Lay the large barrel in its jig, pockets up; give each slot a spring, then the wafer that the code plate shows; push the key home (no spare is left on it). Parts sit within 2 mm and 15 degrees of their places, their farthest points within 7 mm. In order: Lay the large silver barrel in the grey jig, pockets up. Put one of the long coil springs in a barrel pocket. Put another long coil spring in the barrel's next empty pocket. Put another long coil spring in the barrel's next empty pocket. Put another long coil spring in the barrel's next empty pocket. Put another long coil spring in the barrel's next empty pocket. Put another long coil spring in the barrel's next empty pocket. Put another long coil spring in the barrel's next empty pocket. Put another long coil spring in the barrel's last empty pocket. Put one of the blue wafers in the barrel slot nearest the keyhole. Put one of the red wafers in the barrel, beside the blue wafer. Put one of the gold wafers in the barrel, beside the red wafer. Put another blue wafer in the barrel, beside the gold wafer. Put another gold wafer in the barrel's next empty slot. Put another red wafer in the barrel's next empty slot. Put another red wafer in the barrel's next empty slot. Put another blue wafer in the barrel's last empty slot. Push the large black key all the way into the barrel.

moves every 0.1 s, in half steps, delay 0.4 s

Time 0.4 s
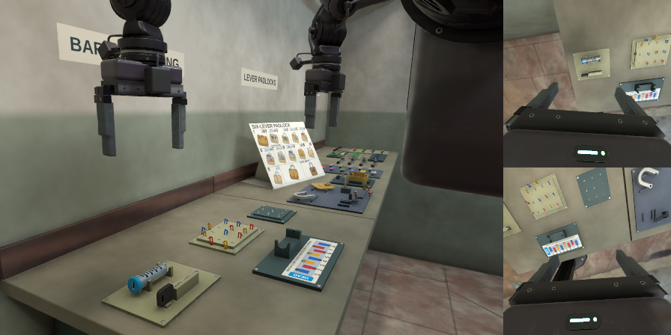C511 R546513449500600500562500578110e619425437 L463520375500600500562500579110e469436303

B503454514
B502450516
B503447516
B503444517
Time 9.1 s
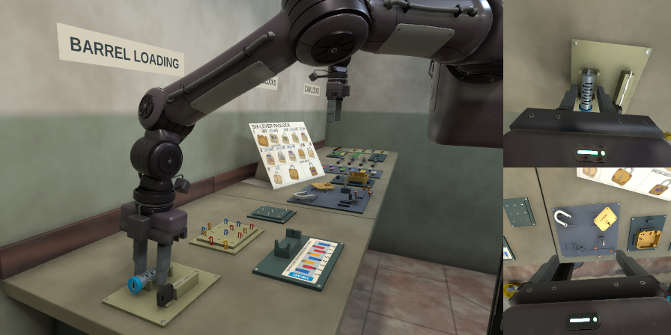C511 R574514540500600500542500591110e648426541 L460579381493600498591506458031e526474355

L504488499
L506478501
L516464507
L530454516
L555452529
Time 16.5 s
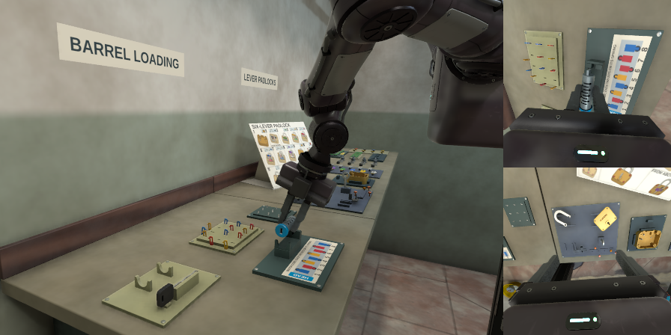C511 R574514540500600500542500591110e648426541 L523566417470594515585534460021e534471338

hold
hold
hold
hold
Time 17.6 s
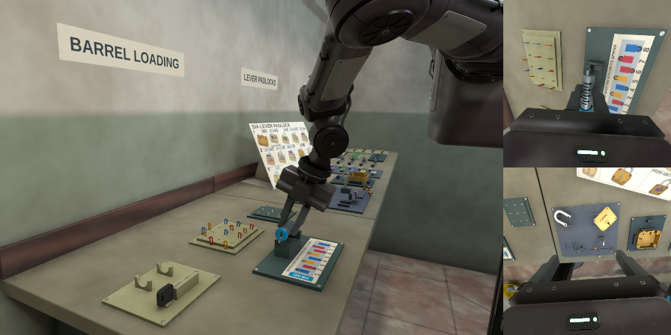C511 R574514540500600500542500591110e648426541 L523568417469594515585534460021e534472339

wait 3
L504508499497500497500
L504516499497500495500
L502514500497500497500
L502512498
L502510498
L502508498
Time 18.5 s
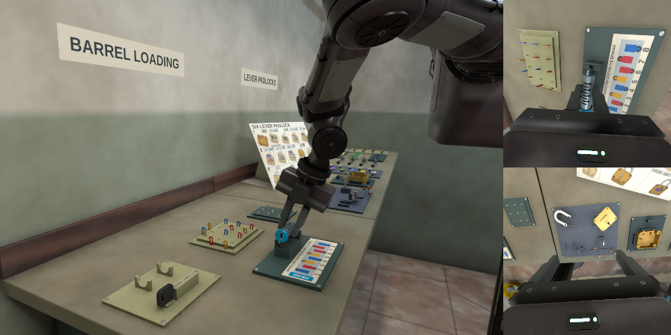C511 R574514540500600500542500591110e648426541 L523569417471595514585532459021e534472339

L502506500
L502504500
L502504500
hold
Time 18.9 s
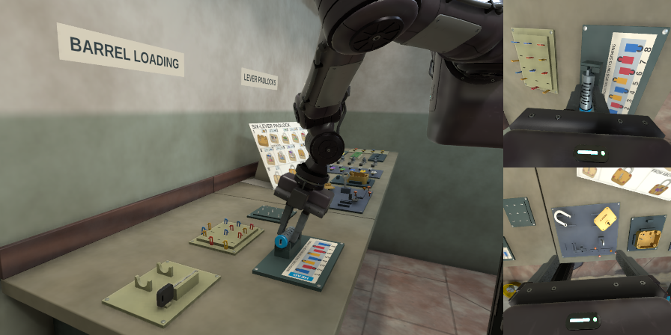C511 R574514540500600500542500591110e648426541 L523572416472595513586531459021e533473341

L502500500
hold
hold
L502500502
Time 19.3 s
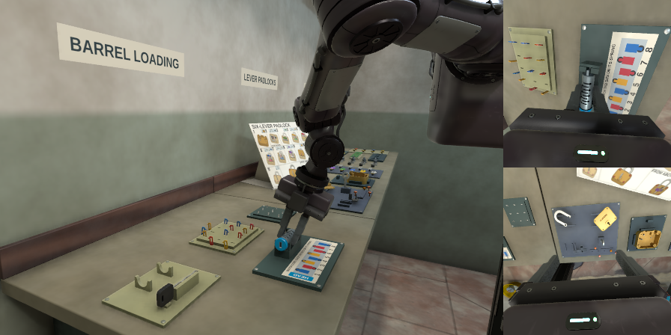C511 R574514540500600500542500591110e648426541 L523574417472595513586531459021e532474341

L505500503500500500514
hold
L502500502
L502500500
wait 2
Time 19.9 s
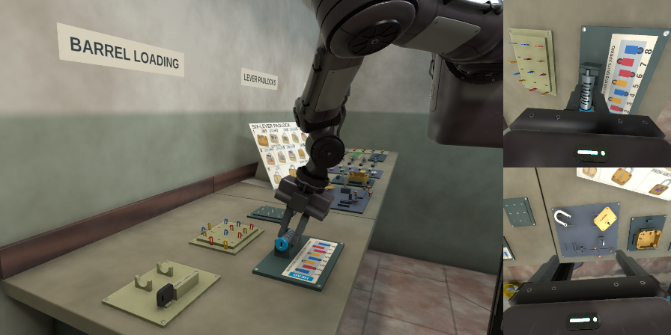C511 R574514540500600500542500591110e648426541 L524574417472595513586531459021e532474342

hold
L502494498
L503488497
L507482496
L509476496500502498497
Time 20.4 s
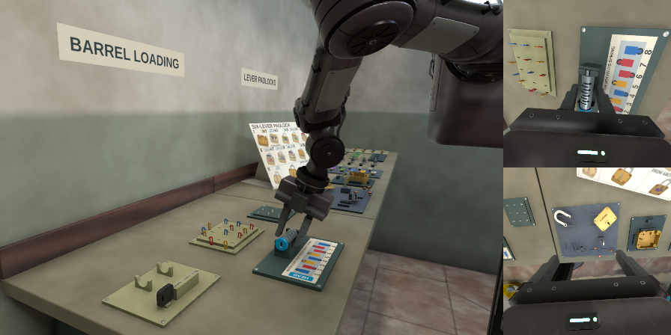C511 R574514540500600500542500591110e648426541 L524574417472595513586531459035e532474342

L507468496495502487497
L506462501491500477500e487470525
L504468520492498483500e478472541
L501480541494500493500
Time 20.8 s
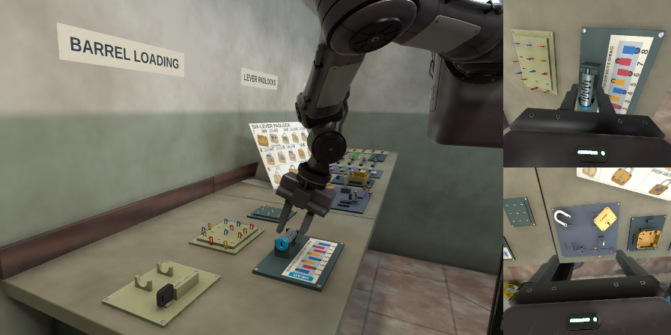C511 R574514540500600500542500591110e648426541 L525570417473595513586530458035e533472341

L499494564497500495481
L499502580496500493500
L500506588496500491500
L500510588496500491500
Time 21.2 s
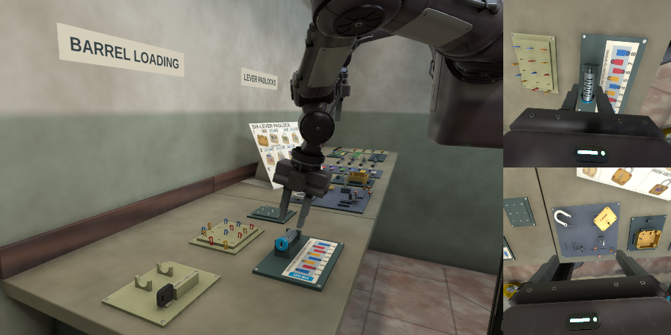C511 R574514540500600500542500591110e648426541 L525564420483598508589518458032e531468345

L502514585496500493500
L500516586496500493500e493508602
L500518586496500493500
L500520584498500492500
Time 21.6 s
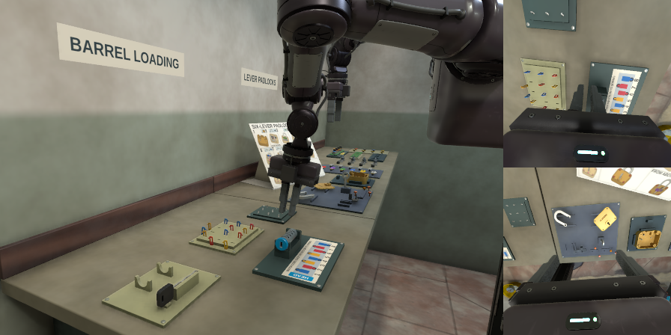C511 R574514540500600500542500591110e648426541 L525566440491599504590510457013e522468370

L501526580498500492500
L498526576499500494500
L500528555
L501528533500500500500
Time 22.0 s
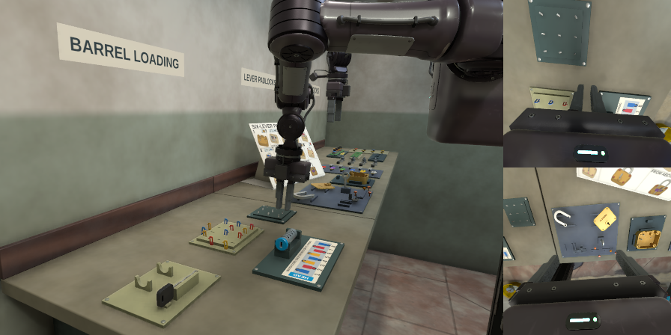C511 R574514540500600500542500591110e648425541 L524570460497600501590503457013e522471391

L501522512
L500516500
L499510496
hold
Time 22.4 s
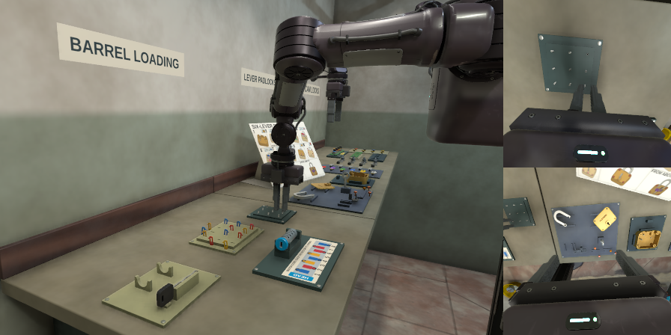C511 R574514540500600500542500591110e648425541 L524576472500600500590500457013e525476404

L502500498
hold
hold
hold
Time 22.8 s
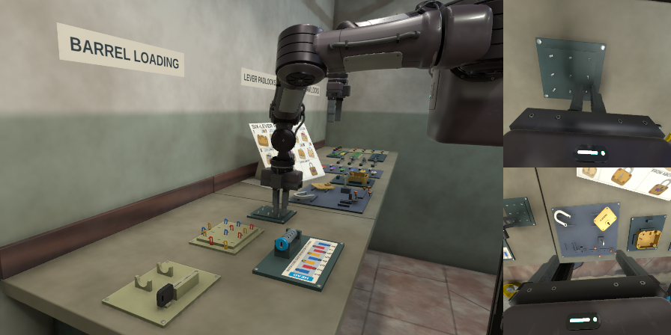C511 R574514540500600500542500591110e648425541 L524579474500600500590500457013e526478407

hold
hold
L499498496
hold
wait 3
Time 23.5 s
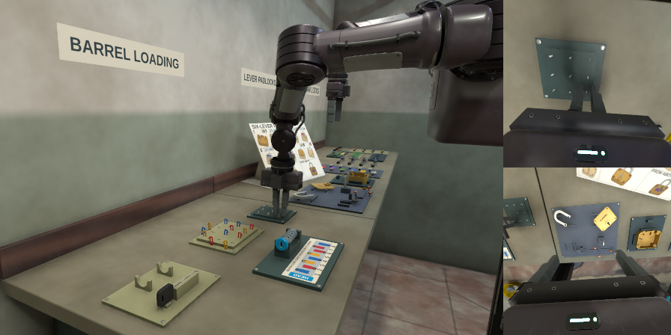C511 R574514540500600500542500591110e648425541 L524579474500600500590500457013e526478406

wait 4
L501500496500500500487
hold
hold
L502498498
hold
hold
hold
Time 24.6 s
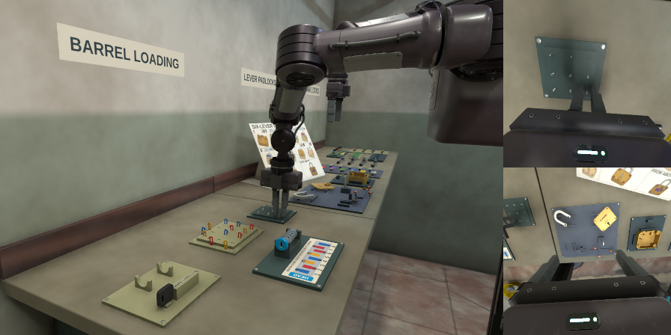C511 R574514540500600500542500591110e648425541 L524579473500600500590500457004e526478406

L502496498
L502492498
L502486498
L501478487
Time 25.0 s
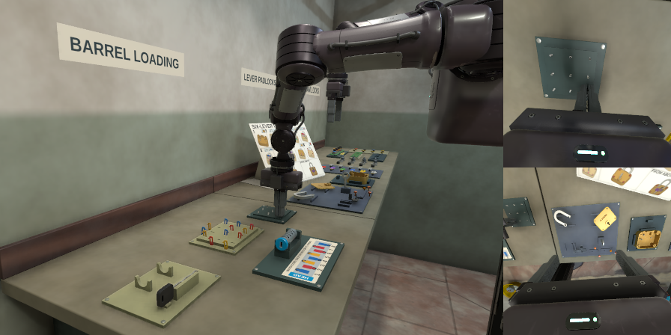C511 R574514540500600500542500591110e648425541 L524579473500600500590500457002e526478406

L500466469
L497460447e484470452
L496464425
L498470413
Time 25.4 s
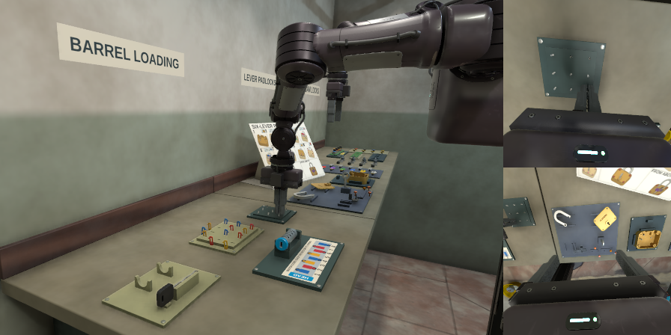C511 R574514540500600500542500591110e648425541 L524577473500600500590500457002e526478406

L497474409
L496478407500500498500
L496482405
L496486405e509484416
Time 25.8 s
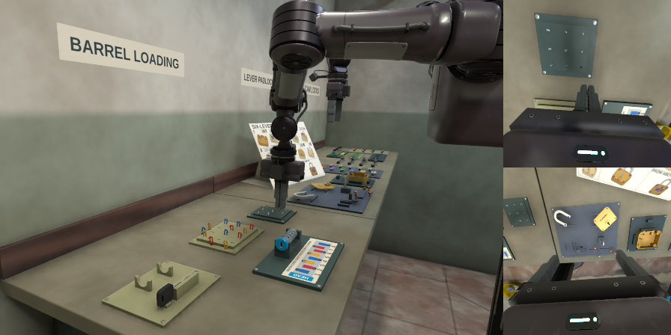C511 R574514540500600500542500591110e648426541 L523569460499600500590501457002e523472395

L496488405
L496492407
L497496409
L497502421
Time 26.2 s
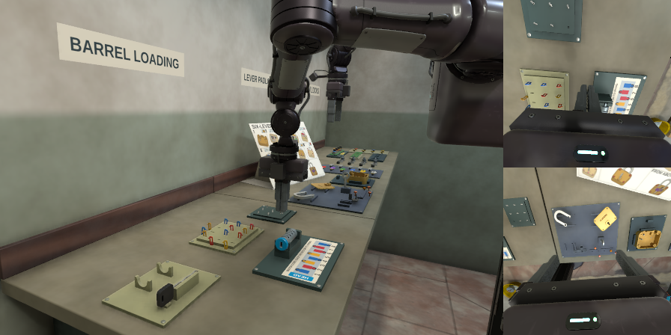C511 R574514540500600500542500591110e648426541 L522565440500600500590500457002e522469374

L498510443
L499514467
L501512487
L502508498
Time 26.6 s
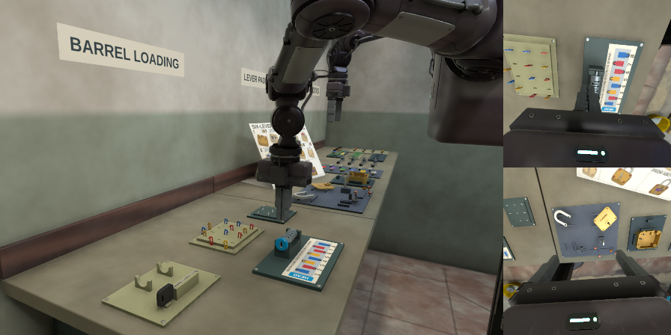C511 R574514540500600500542500591110e648425541 L521564420500600500590500457002e527467354

L502506500
L502502500
hold
hold
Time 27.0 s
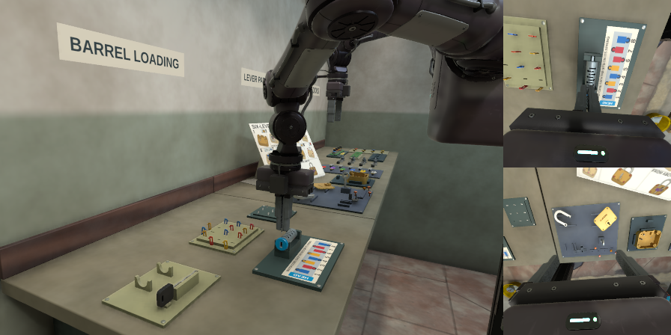C511 R574514540500600500542500591110e648425541 L521566414500600500590500457002e530469346

hold
hold
hold
L502500502
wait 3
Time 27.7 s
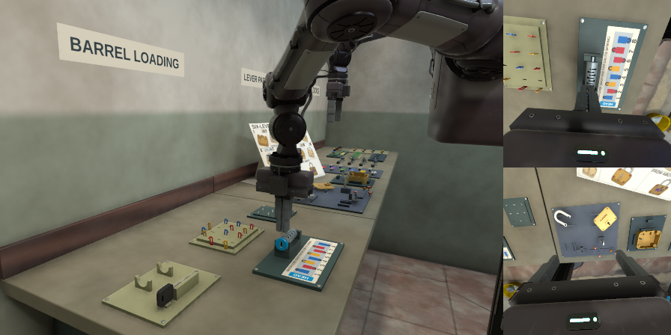C511 R574514540500600500542500591110e648425541 L521567414500600500590500457002e529469347

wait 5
L502502498
L502504498
L502504500
L502504500
L502504500
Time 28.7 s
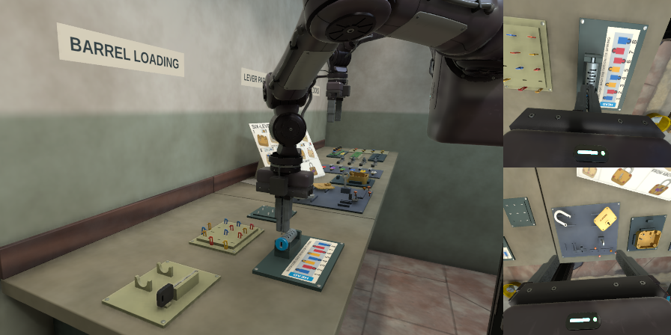C511 R574514540500600500542500591110e648425541 L521567414500600500590500457002e529469347

L502504500
L502504500
L502504498
hold
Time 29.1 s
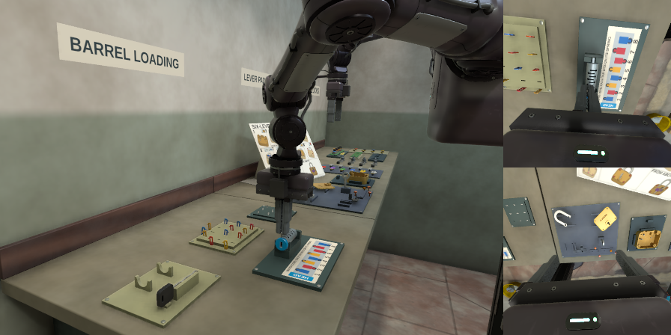C511 R574514540500600500542500591110e648425541 L521569414500600500590500457002e529469347

hold
hold
L502498500500500500511
hold
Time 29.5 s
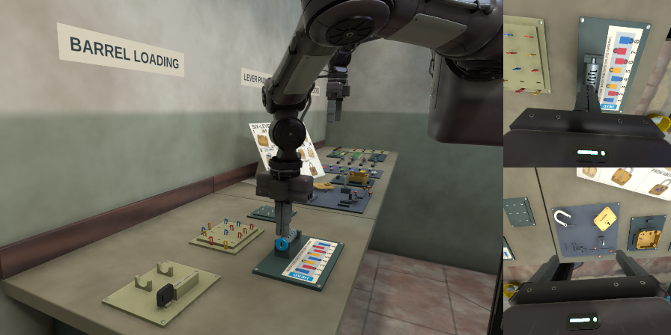C511 R574514540500600500542500591110e648425541 L521570414500600500590500457002e529470347

hold
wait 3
L502496498
L502486498
L503480512
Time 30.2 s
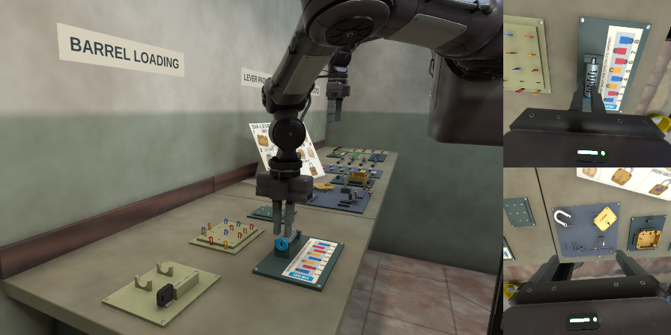C511 R574514540500600500542500591110e648425541 L521570414500600500590499457013e529470347

L501482535e485488536
L497488560e476488558
L495494581e471494584
L496500595
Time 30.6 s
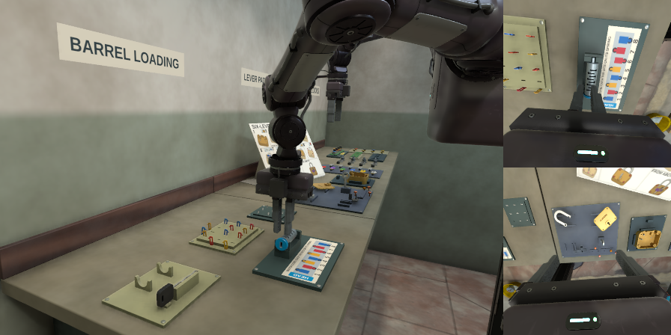C511 R574514540500600500542500591110e648425541 L521568414500600500590499457013e529470347

L496506597
L498508595
L497510593
L495514593
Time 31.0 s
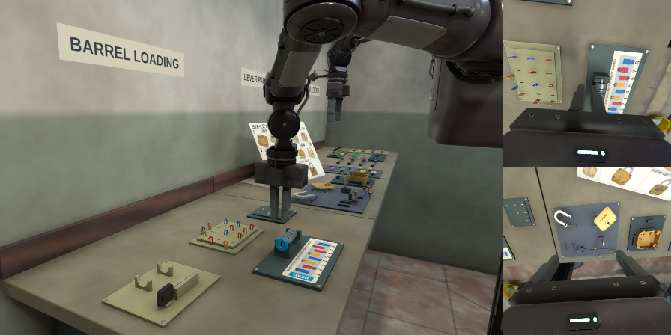C511 R574514540500600500542500591110e648426541 L520566429501600500590499457013e525467359

L495516593
L495518591e515514597
L495522589
L496524577
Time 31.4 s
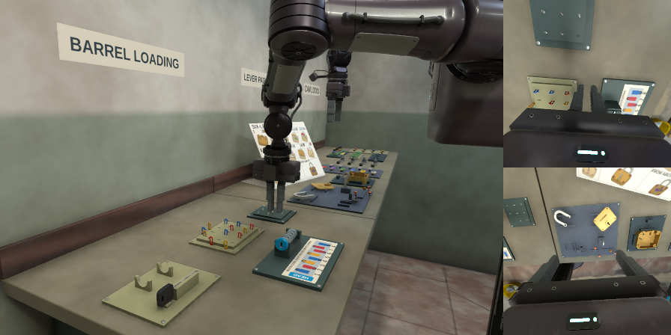C511 R574514540500600500542500591110e648426541 L518569454501600499590499457013e522471386

L499528551
L499526525
L499520506
L500512498
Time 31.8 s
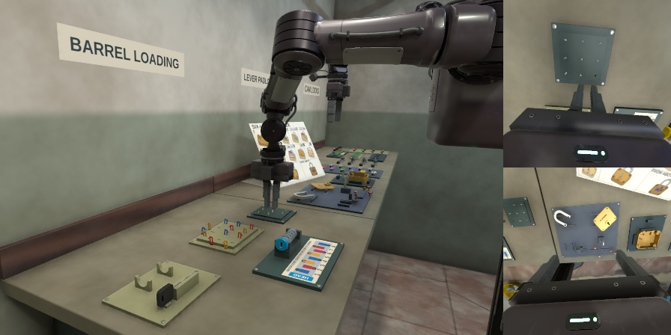C511 R574514540500600500542500591110e648426541 L517573472501600499590499457013e524474402

L501506496
L502502498
hold
hold
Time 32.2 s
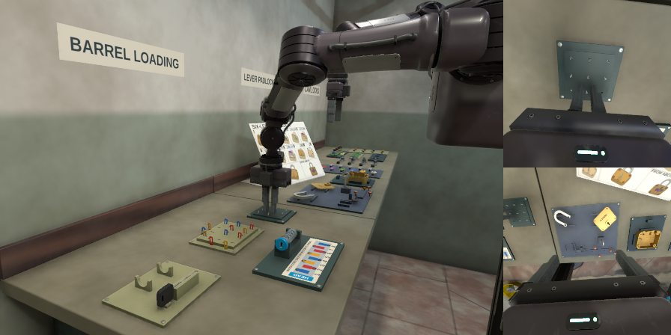C511 R574514540500600500542500591110e648426541 L517579477501600499590499457013e528478411

hold
hold
hold
hold
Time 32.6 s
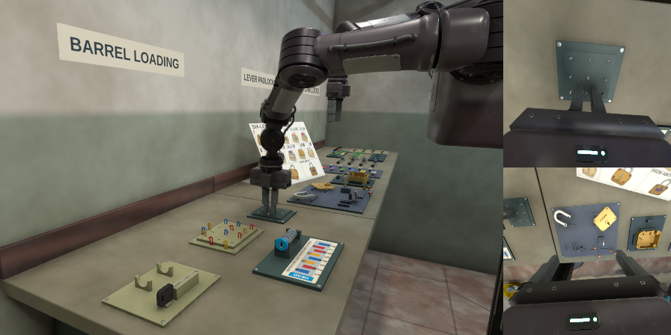C511 R574514540500600500542500591110e648426541 L517579477500600500590499457013e528479411

L501498494
hold
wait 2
L502498498500500500487
hold
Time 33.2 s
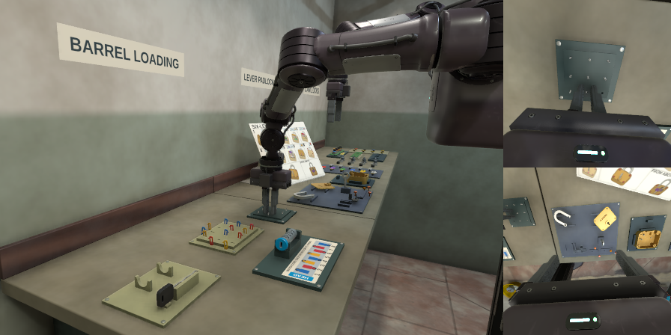C511 R574514540500600500542500591110e648426541 L517579477500600500590499457013e528479410

hold
hold
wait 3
L502496498
L500492498
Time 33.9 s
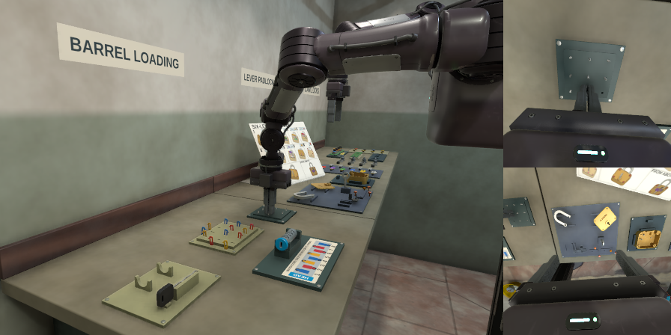C511 R574514540500600500542500591110e648426541 L517579477500600500590499457002e528479410

L500486498
L503476487
L506468472
L508464451
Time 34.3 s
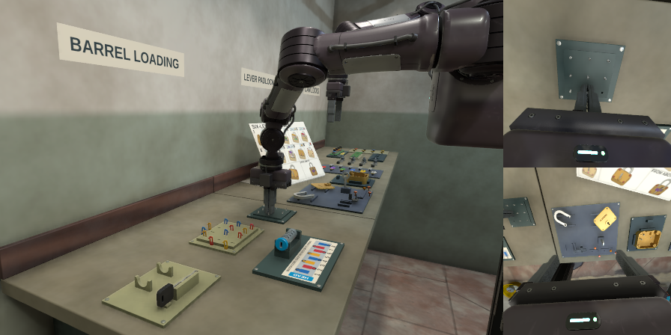C511 R574514540500600500542500591110e648426541 L517579477500600500590499457002e528479410

L509466428
L511472418e482474426
L510476414500500500500
L512480414
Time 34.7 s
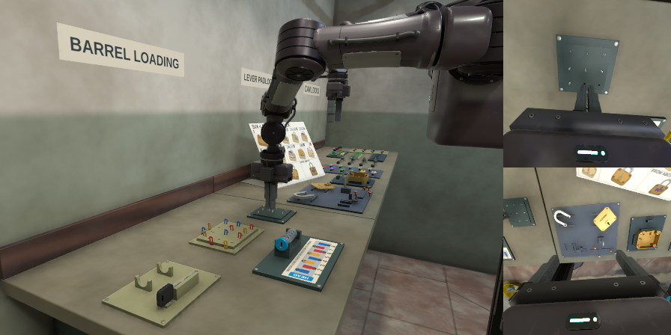C511 R574514540500600500542500591110e648426541 L517573473500600500590500457002e526476407

L513484415
L511486416
L510486414
L512488412
